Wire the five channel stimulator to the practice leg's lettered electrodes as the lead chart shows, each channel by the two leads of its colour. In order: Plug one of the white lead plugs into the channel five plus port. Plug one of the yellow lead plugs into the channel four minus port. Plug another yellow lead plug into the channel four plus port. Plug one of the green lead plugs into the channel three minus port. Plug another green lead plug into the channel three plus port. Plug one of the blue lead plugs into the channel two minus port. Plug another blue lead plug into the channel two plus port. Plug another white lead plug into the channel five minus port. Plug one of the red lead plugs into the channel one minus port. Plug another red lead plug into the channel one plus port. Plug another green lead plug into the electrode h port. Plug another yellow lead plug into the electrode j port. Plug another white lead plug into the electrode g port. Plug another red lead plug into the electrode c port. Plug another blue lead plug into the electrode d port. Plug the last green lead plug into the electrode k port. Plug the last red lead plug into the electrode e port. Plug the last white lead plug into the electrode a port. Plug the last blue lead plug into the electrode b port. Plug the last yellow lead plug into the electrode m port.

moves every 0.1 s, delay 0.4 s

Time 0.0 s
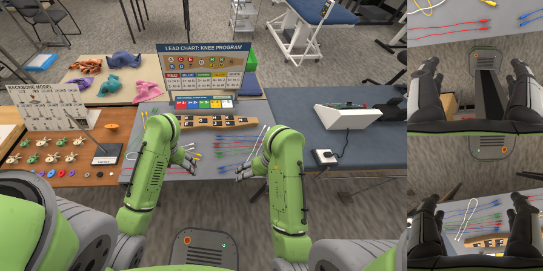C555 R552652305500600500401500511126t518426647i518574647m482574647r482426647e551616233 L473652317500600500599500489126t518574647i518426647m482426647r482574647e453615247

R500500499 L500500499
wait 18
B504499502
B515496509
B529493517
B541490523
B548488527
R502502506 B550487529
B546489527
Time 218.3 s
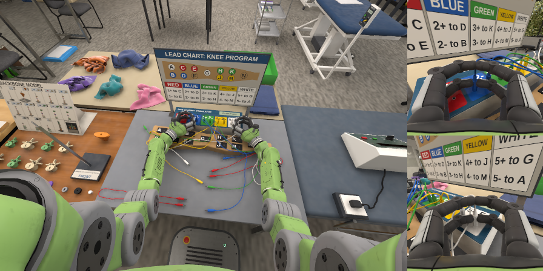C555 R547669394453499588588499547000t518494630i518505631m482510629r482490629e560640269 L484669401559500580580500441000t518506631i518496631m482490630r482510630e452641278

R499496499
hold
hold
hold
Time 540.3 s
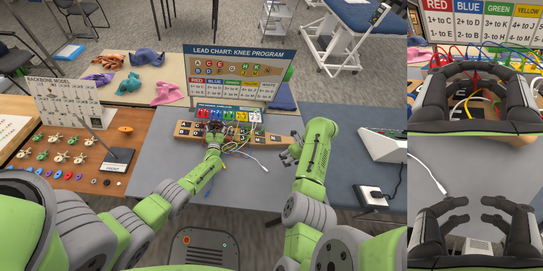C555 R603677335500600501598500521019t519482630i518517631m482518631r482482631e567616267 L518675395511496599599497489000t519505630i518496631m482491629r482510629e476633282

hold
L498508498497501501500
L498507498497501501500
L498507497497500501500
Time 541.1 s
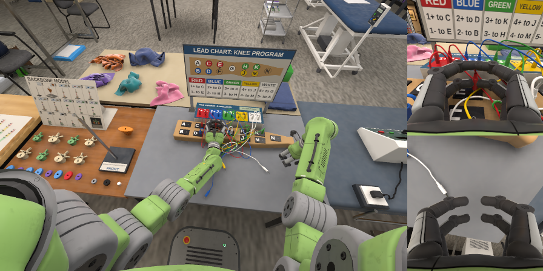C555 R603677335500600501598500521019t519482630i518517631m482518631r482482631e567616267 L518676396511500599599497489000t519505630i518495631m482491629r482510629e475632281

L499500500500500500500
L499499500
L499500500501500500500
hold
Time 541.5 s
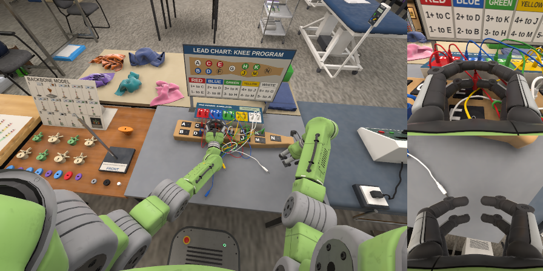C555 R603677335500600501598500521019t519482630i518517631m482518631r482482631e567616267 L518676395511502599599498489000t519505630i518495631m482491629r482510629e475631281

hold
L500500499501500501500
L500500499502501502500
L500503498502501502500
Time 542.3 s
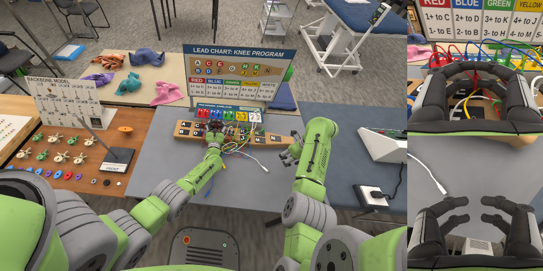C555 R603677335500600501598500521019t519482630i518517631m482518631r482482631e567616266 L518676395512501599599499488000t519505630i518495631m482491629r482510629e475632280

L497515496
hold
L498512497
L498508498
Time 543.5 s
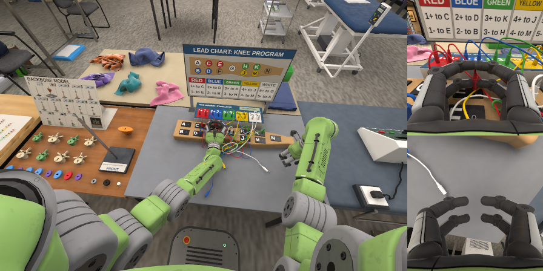C555 R603677335500600501598500521019t519482630i518517631m482518631r482482631e567616267 L518677395512501599599500488000t519505630i518495631m482491629r482510629e475632280

Lt500501497i500503494m500506496r500494496
Lt500509501i500491499m500495501r500504501
Lt500510502i500488501m500494502r500506502
Lm500494502r500506502
Lt500503501i500495501m500496501
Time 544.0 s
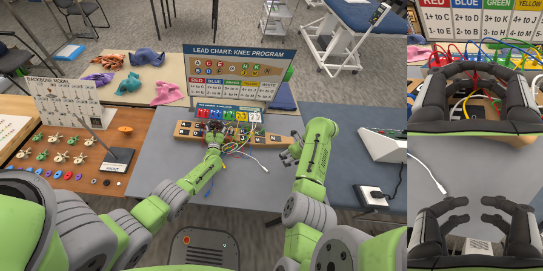C555 R603677335500600501598500521019t519482630i518517631m482518631r482482631e567616266 L518676395512500599599500488000t518506629i518496631m482490629r482510629e475632280

Lm500499500r500504501
hold
hold
Lr500501500
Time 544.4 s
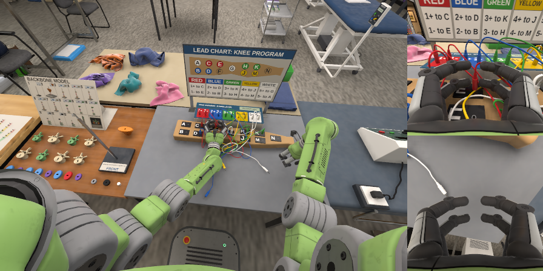C555 R603677335500600501598500521019t519482630i518517631m482518631r482482631e567616266 L518677395512500599599500488014t518515631i518485631m482484631r482515631e475632280

L499499500497500500500
L499498500494500501500r500499500
L499497500492500501500
L499496499493500501500r500499500
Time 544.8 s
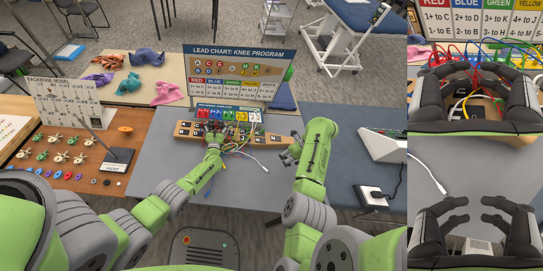C555 R603677335500600501598500521019t519482630i518517631m482518631r482482631e567616266 L518677395512500599599500488015t518515631i518484631m482484631r482518631e475632280

L500497499496500500500
L500498499498500500500r500499500
hold
Lt501501500r500499499
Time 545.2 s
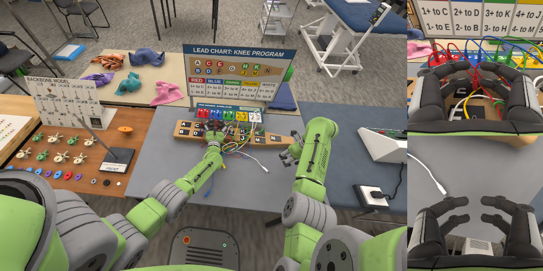C555 R603677335500600501598500521019t519482630i518517631m482518631r482482631e567616266 L518676395512509599599500488015t518515631i518484631m482484631r482517631e474630279

Lt500498500i500503500m500503500r500496499
Lt500495500i500505500m500505500r500494500
Li500505500m500505500r500495500
Lt500496500i500505500m500506500r500494500
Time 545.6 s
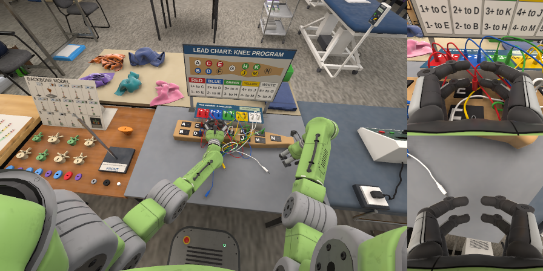C555 R603677335500600501598500521019t519482630i518517631m482518631r482482631e567616266 L518676395512512599599500488015t518515631i518484631m482484631r482516631e474628279

Lt500497500i500505500m500501499r500494499
Lt500497500i500505500m500500499r500493499
Lt500496500i500505500r500498498
Lt500496500i500506500
Lt500495499i500506499
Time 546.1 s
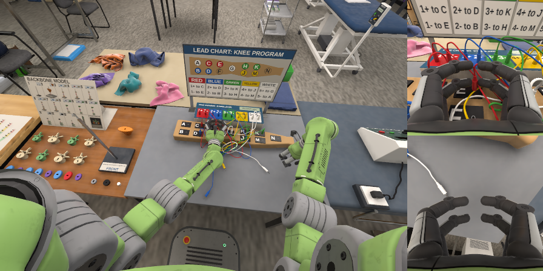C555 R603677335500600501598500521019t519482630i518517631m482518631r482482631e567616266 L519676395512512599599500488005t518510631i518490631m482488631r482513632e474628279

Lt500495499i500506499
Lt500495496i500508495m500507497r500491495
Lt500488490i500519485m500518489r500480487
Lt500481484i500528475m500526481r500471478
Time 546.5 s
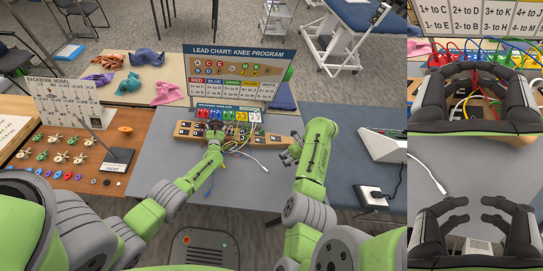C555 R603677335500600501598500521019t519482630i518517631m482518631r482482631e566616266 L519676395512512599599500488000t518508632i518494632m482487631r482512632e474628279

Lt500480483i500529473m500527479r500470475
Li500529474
Lm500525481
hold
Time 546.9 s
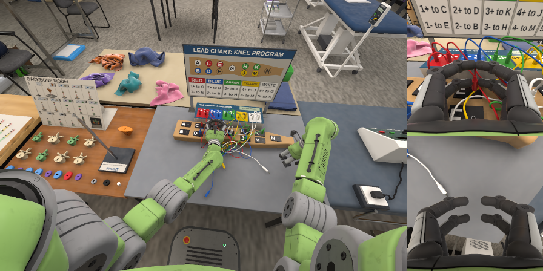C555 R603677335500600501598500521019t519482630i518517631m482518631r482482631e567616266 L519676395512512599599500488000t518507632i518495632m482489630r482512632e474628279

hold
hold
hold
hold
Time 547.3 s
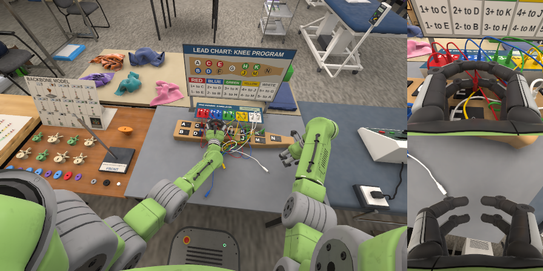C555 R603677335500600501598500521019t519482630i518517631m482518631r482482631e567616266 L519676395512512599599500488000t518506631i518495631m482491628r482511632e474628279

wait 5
L499498498
L499497498
R499499499 L499495498
L499494498
hold
hold
hold
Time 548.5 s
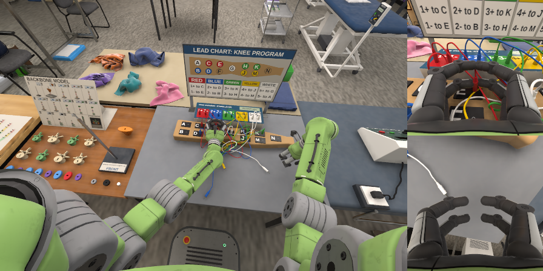C555 R603677334500600501598500521019t519482630i518517631m482518631r482482631e567616266 L519676395512512599599500488000t518506631i518495631m482491628r482511632e474628278

hold
L500495499
L500494499
L500492498
L500491499
L500491499
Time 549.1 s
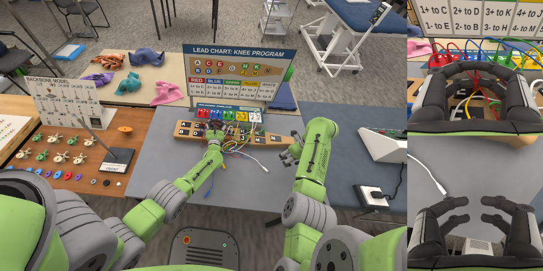C555 R603677334500600501598500521019t519482630i518517631m482518631r482482631e566616265 L518675394512512599599500488000t518506631i518495631m482491628r482511632e473628278

L499496498m500525482
L499502498m500524483
hold
hold
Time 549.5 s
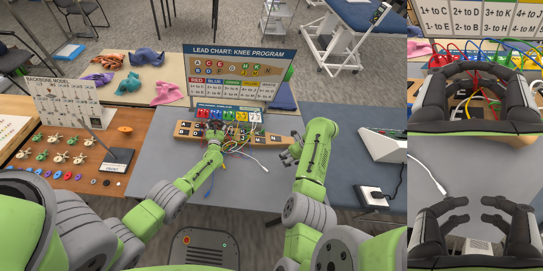C555 R603677334500600501598500521019t519482630i518517631m482518631r482482631e566616265 L519674395512512599599500488000t518506631i518495631m482491628r482511632e473627277

Lr500471476
Lm500524484
hold
hold
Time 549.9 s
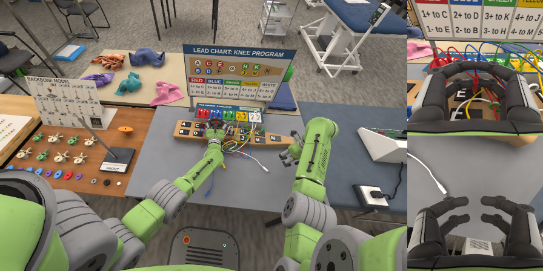C555 R603677335500600501598500521019t519482630i518517631m482518631r482482631e567617267 L519673395512512599599500488000t518506631i518495631m482491627r482511631e474627279

hold
hold
hold
hold
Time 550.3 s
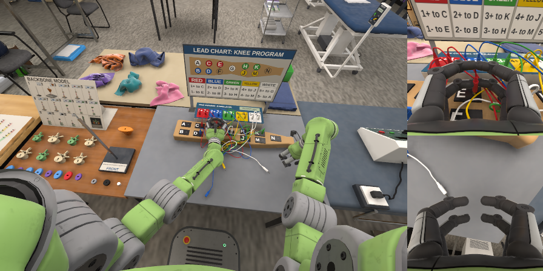C555 R603677335500600501598500521019t519482630i518517631m482518631r482482631e567616266 L519673395512512599599500488000t518506631i518495631m482491627r482511631e474627279

hold
hold
hold
hold
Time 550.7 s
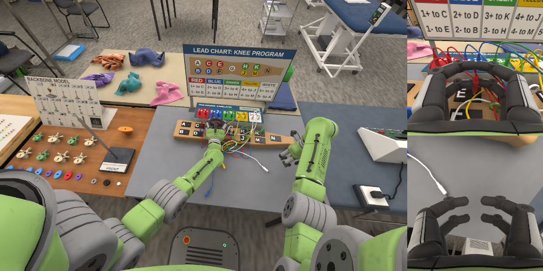C555 R603677335500600501598500521019t519482630i518517631m482518631r482482631e567616266 L519673395512512599599500488000t518506631i518495631m482491627r482511631e474627279

hold
hold
hold
hold
hold
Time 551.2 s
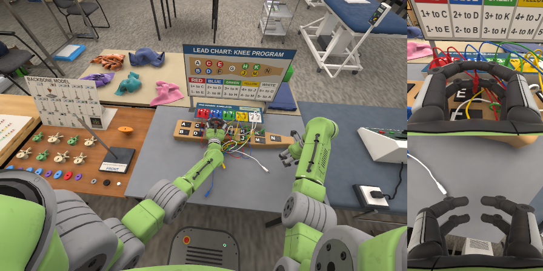C555 R603677335500600501598500521019t519482630i518517631m482518631r482482631e567616266 L519673395512512599599500488000t518506631i518495631m482491627r482511631e474627279

hold
hold
hold
hold
hold
hold
hold
hold
hold
hold
hold
hold
hold
hold
Li500528475
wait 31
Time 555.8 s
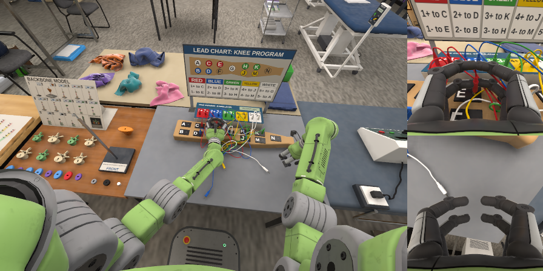C555 R603677335500600501598500521019t519482630i518517631m482518631r482482631e567616266 L519673395512512599599500488000t518506631i518496631m482491627r482511631e474627279

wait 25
L499498500
L499495500
L500491497
L501490493
L502493487
L503497484
L503503485
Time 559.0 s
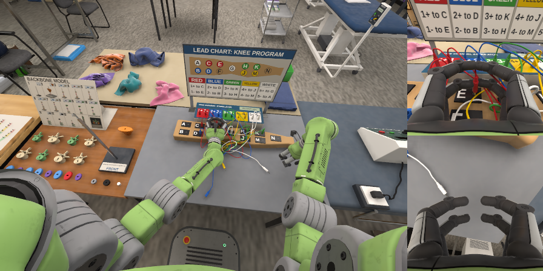C555 R603677335500600501598500521019t519482630i518517631m482518631r482482631e567616266 L519672395512512599599500488000t518506631i518496631m482491627r482511631e473626278

L501507488
L496508491
L493505493
L489501492
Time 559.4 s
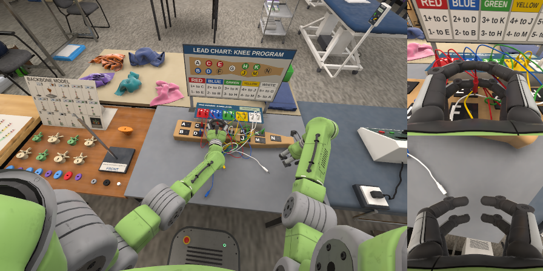C555 R603677335500600501598500521019t519482630i518517631m482518631r482482631e567616266 L520670390512512599599500488000t518506631i518496631m482491627r482511631e472625275

L486500490
L485500486
L487500483
L489501481
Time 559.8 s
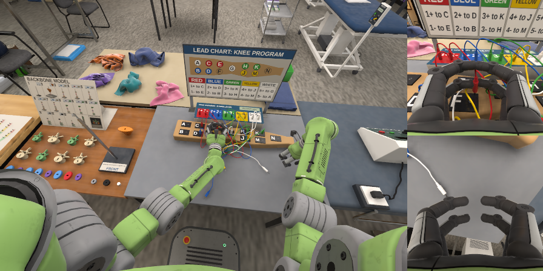C555 R603677335500600501598500521019t519482630i518517631m482518631r482482631e567616266 L519673387512512599599500488000t518506631i518496631m482491627r482511631e471627272

L490502480
L490505478
L491505479
L492506480
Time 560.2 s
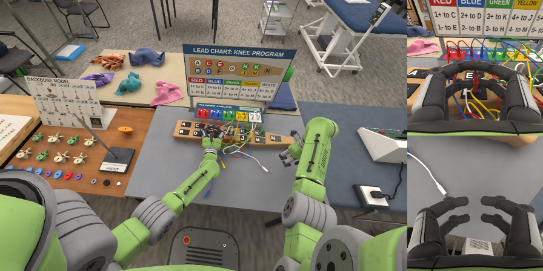C555 R603677335500600501598500521019t519482630i518517631m482518631r482482631e567616266 L513673381512512599599500488000t518506631i518496631m482491627r482511631e466627266

L493506482
L495504487
L498500494
L501490501
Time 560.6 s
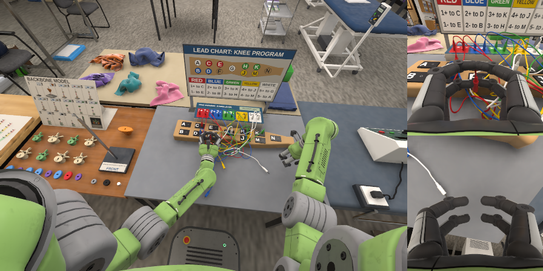C555 R603677335500600501598500521019t519482630i518517631m482518631r482482631e567616266 L510675372512512599599500488000t518506631i518496631m482491627r482511631e461628259

L504481506
L508475512
L512475518
L515481527
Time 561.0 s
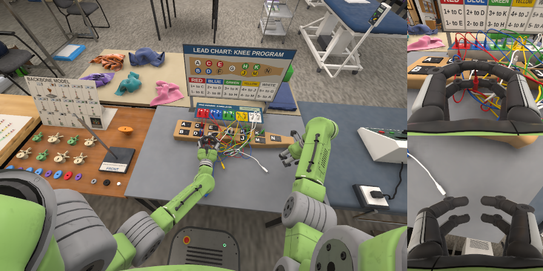C555 R603677335500600501598500521019t519482630i518517631m482518631r482482631e567616266 L509676368512512599599500488000t518506631i518496631m482491627r482511631e459628256

L516489534
L513497537
L509503536
L505508531
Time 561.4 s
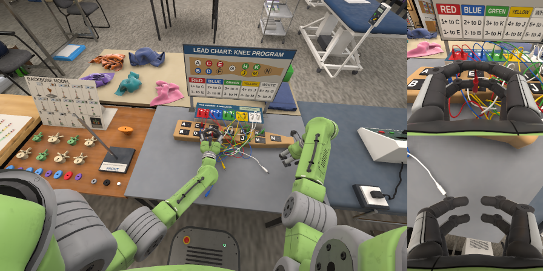C555 R603677335500600501598500521019t519482630i518517631m482518631r482482631e567616267 L513667375512512599599500488000t518506631i518496631m482491627r482511631e461625258

L503511524
L501510515
L500508507
L499505502
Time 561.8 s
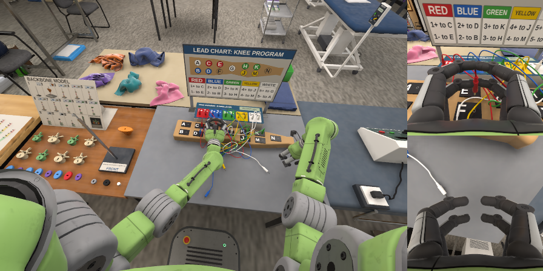C555 R603677335500600501598500521019t519482630i518517631m482518631r482482631e567616266 L518666390511512599599500489000t518506631i518496631m482491627r482511631e469625270

hold
hold
hold
hold
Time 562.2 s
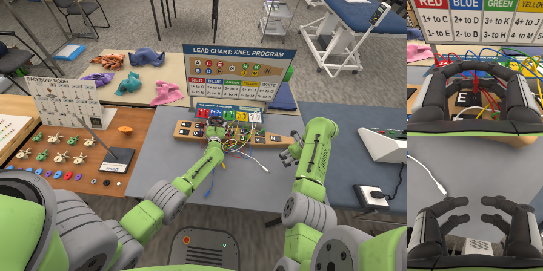C555 R603677335500600501598500521019t519482630i518517631m482518631r482482631e567616266 L519670396512512599599500488000t518506631i518496631m482491627r482511631e473627278

hold
hold
hold
hold
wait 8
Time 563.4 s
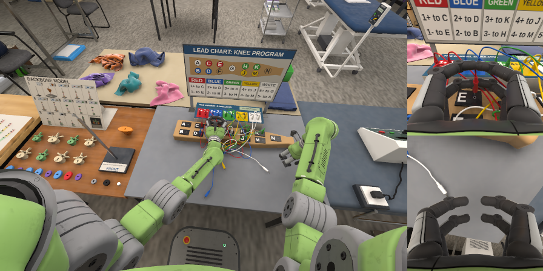C555 R603677335500600501598500521019t519482630i518517631m482518631r482482631e567616266 L519671396512512599599500488000t518506631i518496631m482491627r482511631e473627278

hold
hold
hold
hold
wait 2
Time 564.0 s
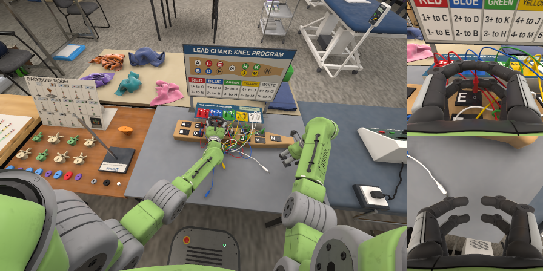C555 R603677335500600501598500521019t519482630i518517631m482518631r482482631e567616266 L519671396512512599599500488000t518506631i518496631m482491627r482511631e473627278

hold
hold
hold
L499500499
L499502500
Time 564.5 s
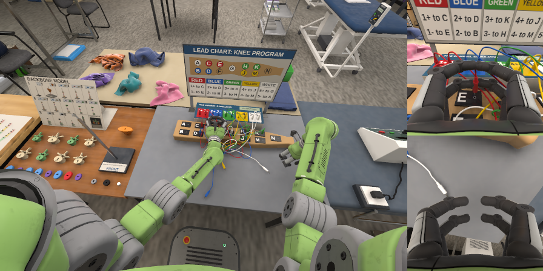C555 R603677335500600501598500521019t519482630i518517631m482518631r482482631e567616266 L519671396512512599599500488000t518506631i518495631m482491627r482511631e473627278

L499503500
L499503499
L499502499
L499502499
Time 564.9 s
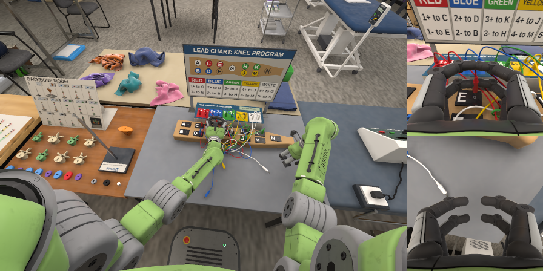C555 R603677335500600501598500521019t519482630i518517631m482518631r482482631e567616266 L519671396512512599599500488000t518506631i518495631m482491627r482511631e473627278

L499501499
L499501499
hold
L499501499
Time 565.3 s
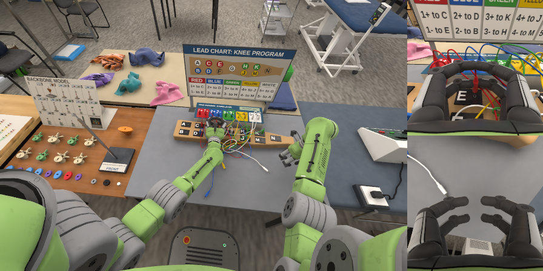C555 R603677335500600501598500521019t519482630i518517631m482518631r482482631e567616266 L519673396512512599599500488000t518506631i518495631m482491627r482511631e473627278

hold
L499501499
L499501499
L499502499
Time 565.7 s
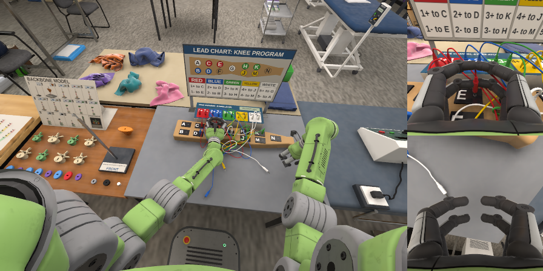C555 R603677335500600501598500521019t519482630i518517631m482518631r482482631e567616266 L519673396512512599599500488000t518506631i518495631m482491627r482511631e473628279

hold
L499502499
hold
L499502499
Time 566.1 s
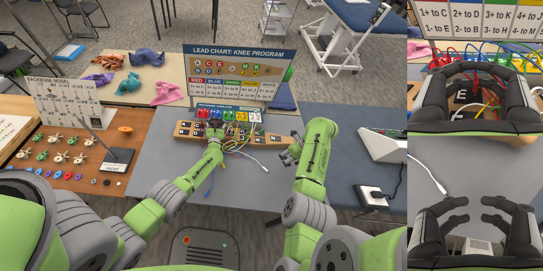C555 R603677335500600501598500521019t519482630i518517631m482518631r482482631e567616266 L519674396512512599599500488000t518506631i518495631m482491627r482511631e474628279

hold
hold
hold
L499506498
L498510497
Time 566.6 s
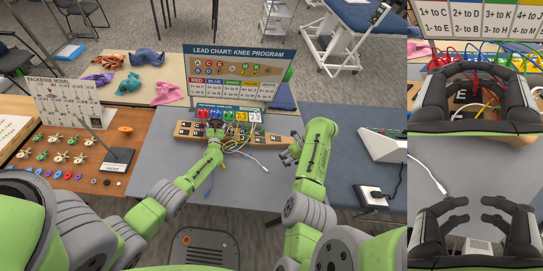C555 R603677335500600501598500521019t519482630i518517631m482518631r482482631e567616266 L519674397512512599599500488000t518506631i518495631m482491627r482511631e474628279

L498513497
L498512497
L498514496
L498515497
L498514497
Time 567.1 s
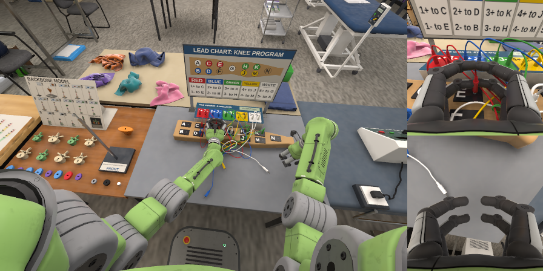C555 R603677335500600501598500521019t519482630i518517631m482518631r482482631e567617267 L519675397512512599599500488000t518506631i518495631m482492627r482511631e474629280

L498513497r500471477
L498508498
L499499500
L500497500
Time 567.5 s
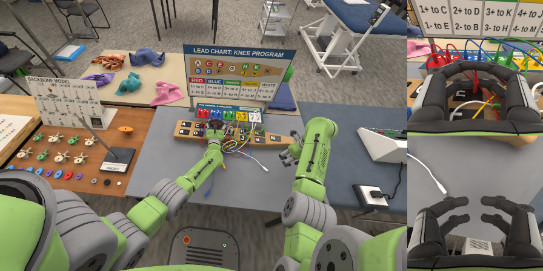C555 R603677336500600501598500521019t519482630i518517631m482518631r482482631e567617268 L519676398512511599599499488000t518506631i518495631m482492626r482510631e475629281

L500496500
hold
hold
hold
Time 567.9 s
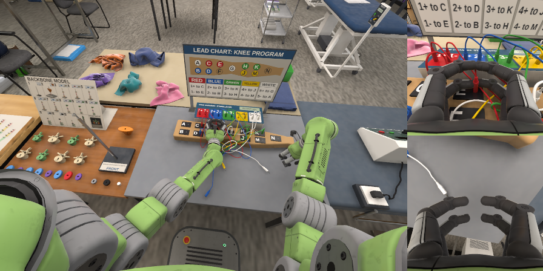C555 R603677335500600501598500521019t519482630i518517631m482518631r482482631e567616267 L519677397512513599599500488000t518506631i518495631m482492626r482510631e474629280

L500498500t500483486i500525478m500521487r500473479
L500500499t500494493i500512489m500510495r500485489
Lt500507499i500494498m500496503r500501498
L499501500t501511500i500487500m500491504r500507499
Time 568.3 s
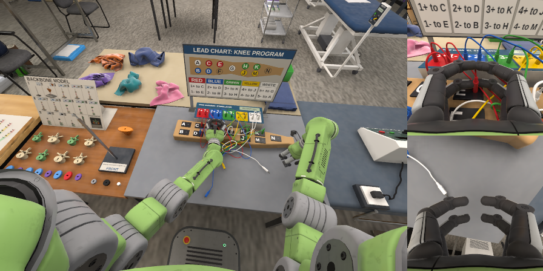C555 R603677335500600501598500521019t519482630i518517631m482518631r482482631e567616266 L519677396512512599599500488000t518506631i518495631m482492626r482510631e474629279

L499501500t501512501i500486500m500491504r500508499
Lt500507501i500490501m500493502r500507500
L499499495t500502501i500496501m500498501r500503501
L498498491t500499500i500500501
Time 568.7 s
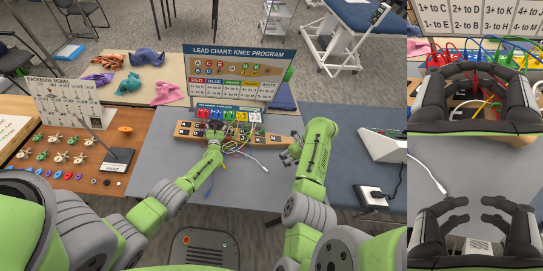C555 R603677335500600501598500521019t519482630i518517631m482518631r482482631e567616266 L519677396512512599599500488000t518509629i518493629m482489628r482512631e474629280

L497495485i500501500m500501500r500499500
L496491479
L496488472
L495487467
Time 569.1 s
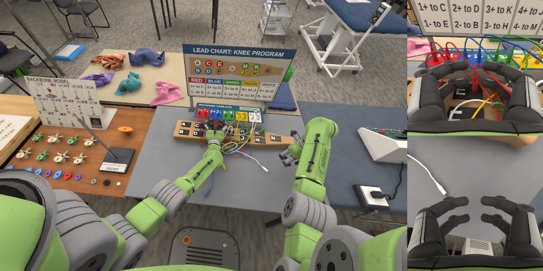C555 R603677335500600501598500521019t519482630i518517631m482518631r482482631e567616266 L519677395512512599599500488021t518519631i518481631m482482631r482519631e474629279

L495486464
L493484465
L486481477501498497500
Re500501501 L478479492501495493500e488490487
